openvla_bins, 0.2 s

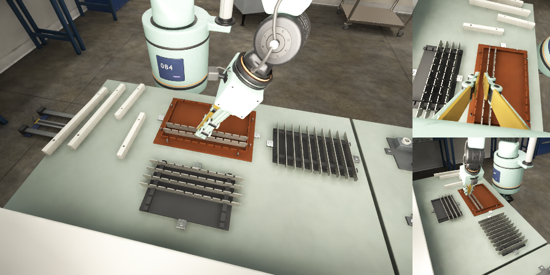R -7 -25 639, -43 48 77, 21 -77 60, 13. Camera 581, 3 -61 -79

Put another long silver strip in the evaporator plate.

121 154 107 128 128 128 19
